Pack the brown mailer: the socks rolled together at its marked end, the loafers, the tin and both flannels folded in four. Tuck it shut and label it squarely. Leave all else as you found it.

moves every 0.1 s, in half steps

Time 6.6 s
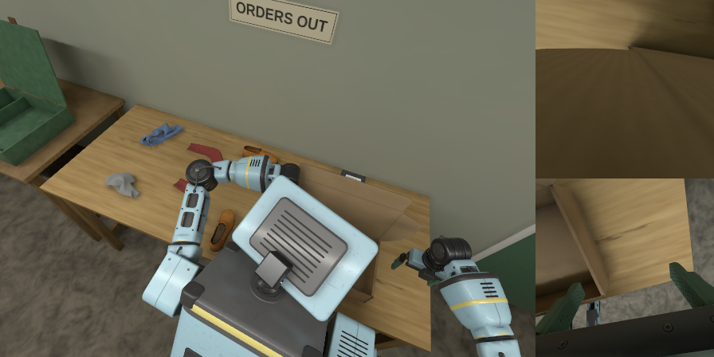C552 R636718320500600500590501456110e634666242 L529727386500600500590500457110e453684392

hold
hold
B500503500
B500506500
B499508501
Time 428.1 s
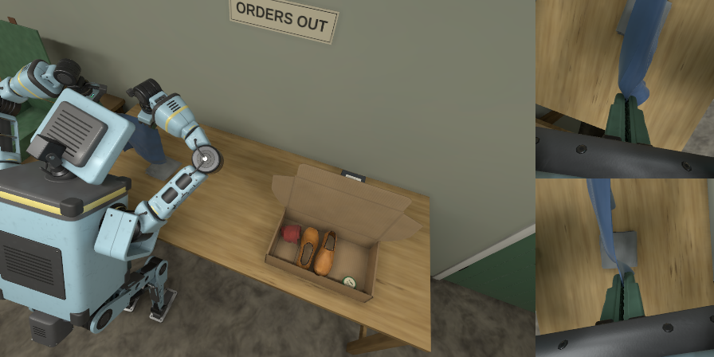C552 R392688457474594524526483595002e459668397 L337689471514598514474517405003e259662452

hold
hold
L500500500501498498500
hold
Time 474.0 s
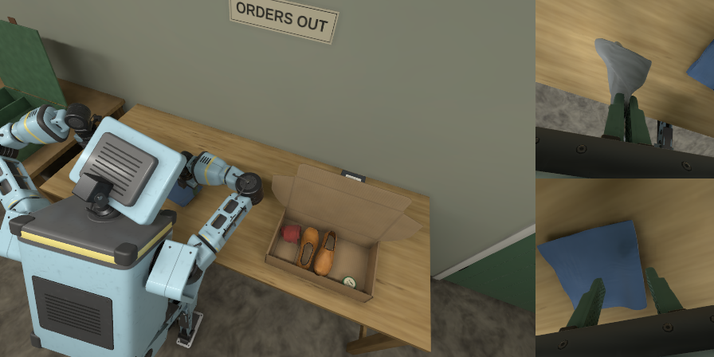C552 R423757424492600504587509452053e496693386 L343711430500600500597500476004e273676406

R500500500
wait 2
L502500501
L503500499
hold
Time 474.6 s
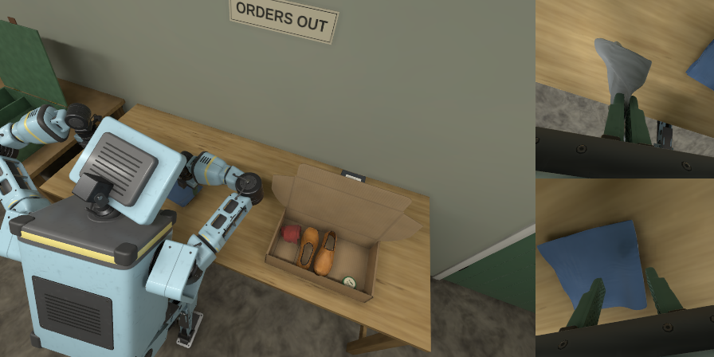C552 R423757424492600504587509452053e496693386 L343711430500600500597500476004e273676406

hold
hold
hold
hold
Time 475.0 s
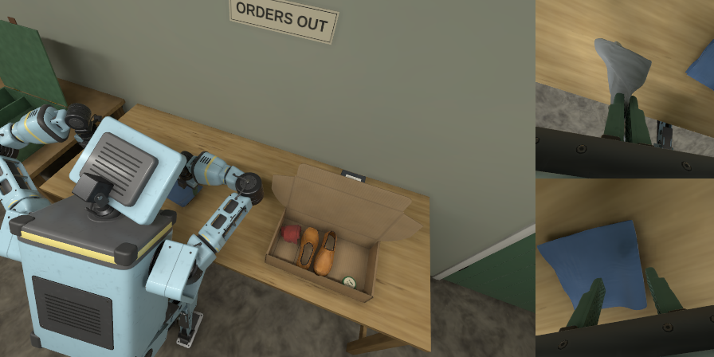C552 R423757424492600504587509452053e496693386 L343711430500600500597500476004e273676406

hold
hold
hold
R500506500
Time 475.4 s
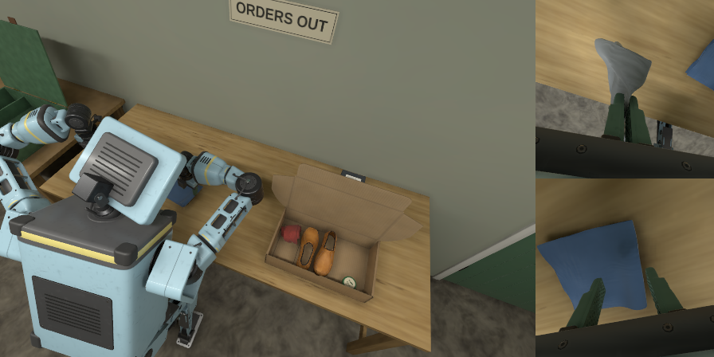C552 R423757424492600504587509452053e496693386 L343711430500600500597500476004e273676406

R500514500
R501520498
R503524499
R503526499499500497500e499504502
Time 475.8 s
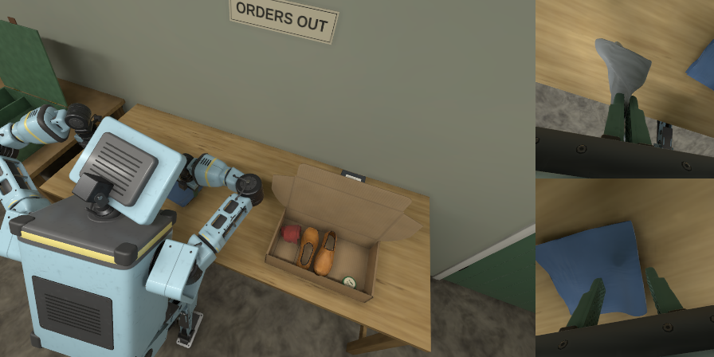C552 R423761424492600504587510452053e496696386 L343711430500600500597500476004e273676406

R503526499
R500524500
R500522500
R500516500500502500500
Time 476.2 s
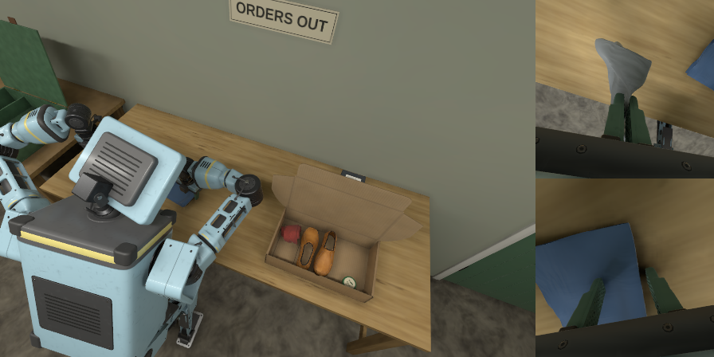C552 R423766424493600504587508452053e495697387 L343711430500600500597500476004e273676406

R501512498
hold
hold
R489508505500500500460
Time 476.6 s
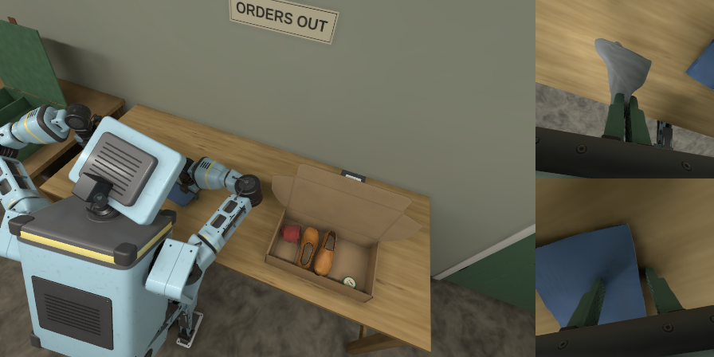C552 R423767424494600504587507451053e495698387 L343711430500600500597500476004e273676406

R480508511500500500460
R480506511501500503460 L499500502
R492506504499500502490
R500508500500500500491
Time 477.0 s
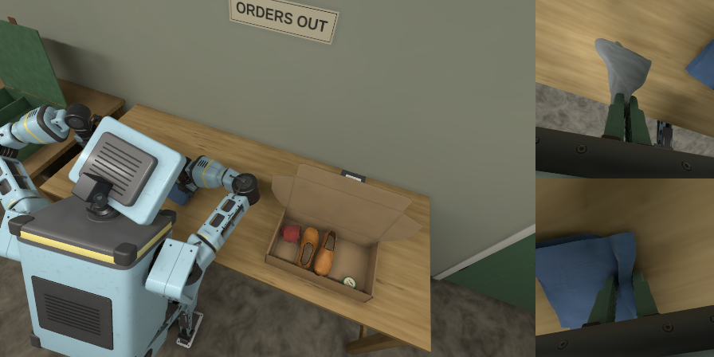C552 R420767426493600504587508451020e492698389 L343711430500600500597500476004e273676406

R500506500500500500490
R501508498500500500492
R500508500500500500493
R500508500498500499493
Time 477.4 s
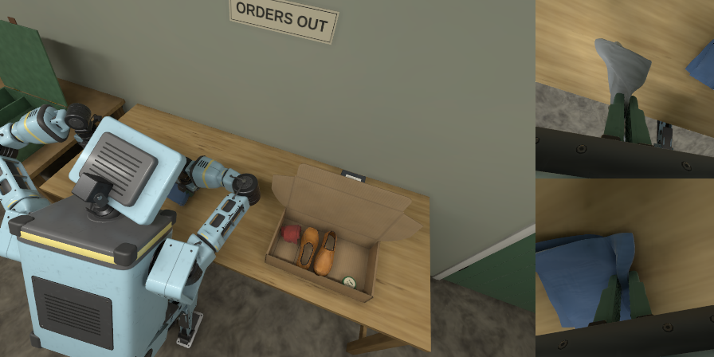C552 R421767426493600504587508452011e492698388 L343711430500600500597500476004e273676406

R498508499498500499494
R498508499500500500494
R501508498500500500494
R501508498
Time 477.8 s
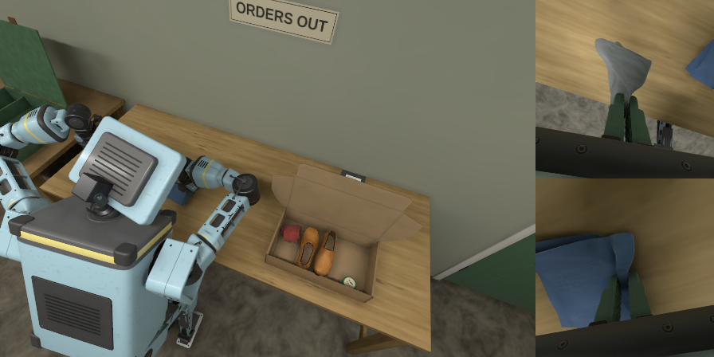C552 R421767426493600505587508452011e492698388 L343711430500600500597500476004e273676406

hold
hold
hold
hold
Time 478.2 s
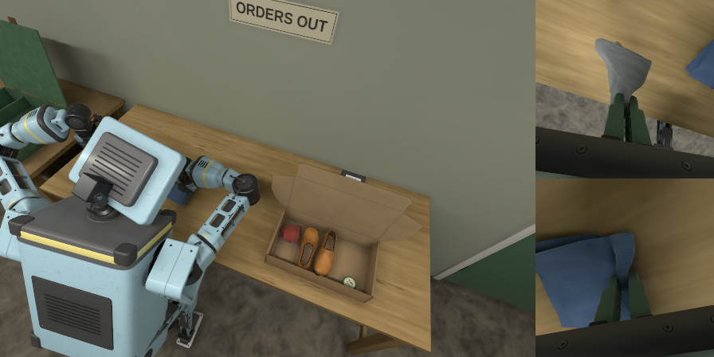C552 R420767426493600505587508452011e492698388 L343711430500600500597500476004e273676406

hold
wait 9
R497494501
R493480503
R486464507500500500495
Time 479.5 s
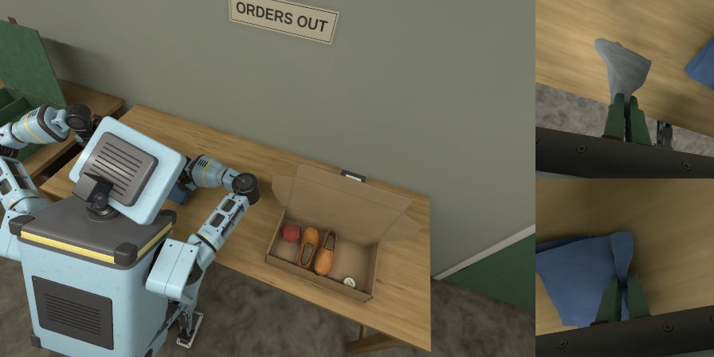C552 R420765426493600504587508452009e492697389 L343711430500600500597500476004e273676406

R479452510500500500495e479472510
R477448513e477466509 Le501494496
R475448512
R477448513
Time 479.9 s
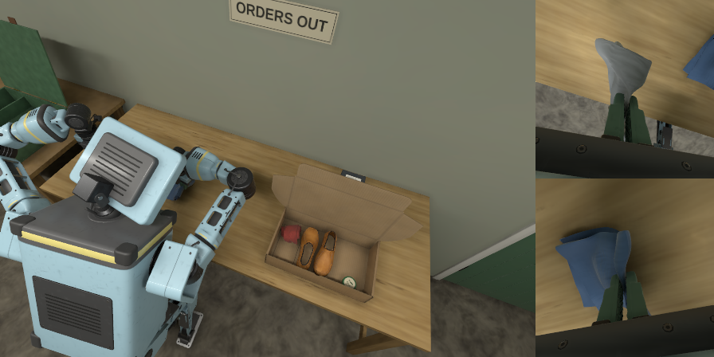C552 R416756428493600504587508451007e487691391 L343710430500600500597500476004e273675405

R478452511
R483450508
R488444504498498499500
R498444496498494496500
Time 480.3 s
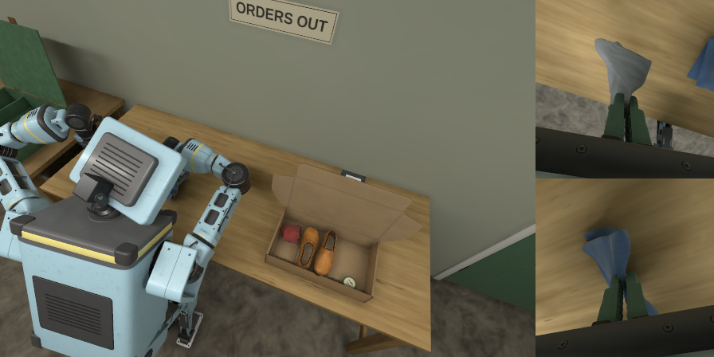C552 R411742430494600504587507452007e483686392 L343711430500600500597500476004e273675405

R507446490498490496500e500464490
R515448486498488496500e503464488
R518448484498490496500e506470487
R520450482496490495500e509476487
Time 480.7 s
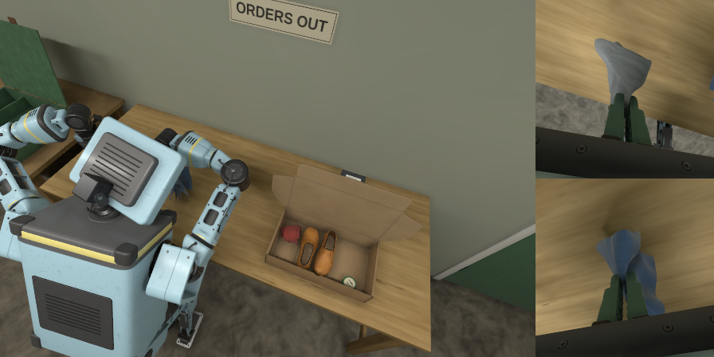C552 R414731427496600502591504459007e484679389 L343711430500600500597500476004e273675405

R523452480497490493500
R527456478498490496500
R532462474499492497500
R538468473499494497500
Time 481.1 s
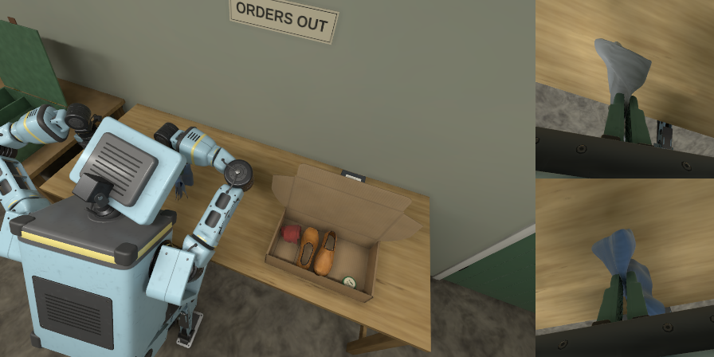C552 R420721422500600500594501466007e488674385 L343711430500600500597500476004e273675405

R540474469498492499500
R541480468499492502500
R543482469500494500500
R545482470500494500500
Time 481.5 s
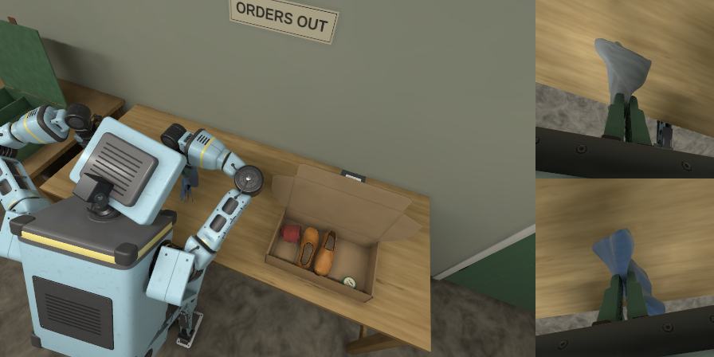C552 R429716416500600500596500471007e496674379 L343711430500600500597500476004e273675405

R543482469500494500500
R539484471498494499500e531494468
R534486475498494499500
R528488480
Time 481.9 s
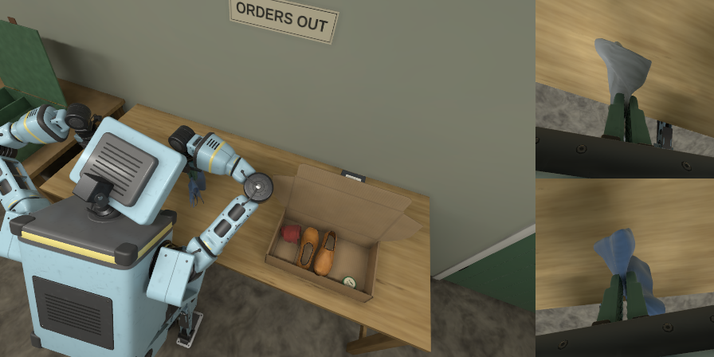C552 R437712410500600500597500475007e504673372 L343711430500600500597500476004e273675405

R519492486500498500500
R509496494
hold
hold
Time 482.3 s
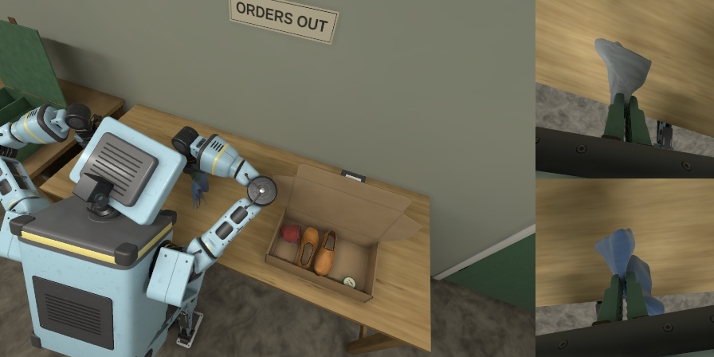C552 R440711407500600500597500476007e506673370 L343711430500600500597500476004e273675405

R500500500
hold
hold
hold
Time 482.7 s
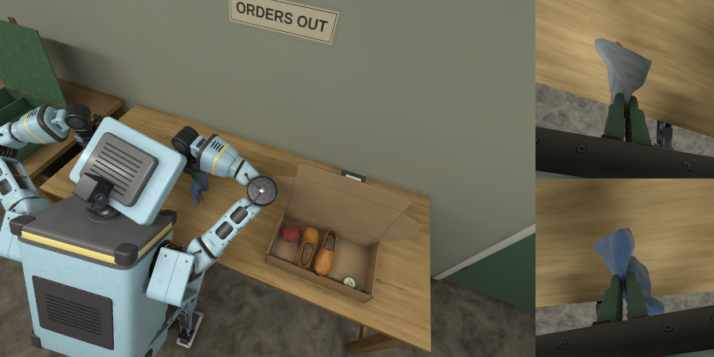C552 R441711408500600500597500476007e506673370 L343711430500600500597500476004e273675405

hold
hold
hold
hold
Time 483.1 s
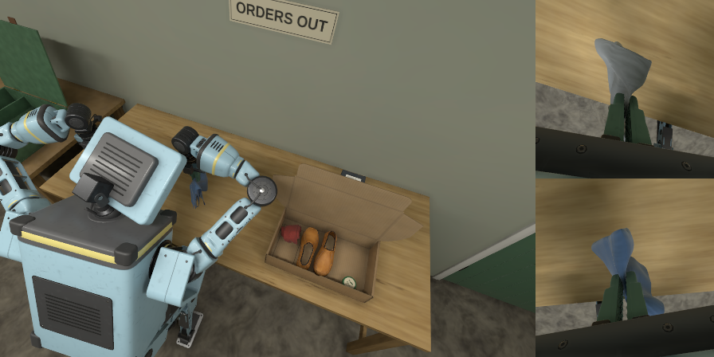C552 R440711408500600500597500476007e506673370 L343711430500600500597500476004e273675405

hold
hold
hold
hold
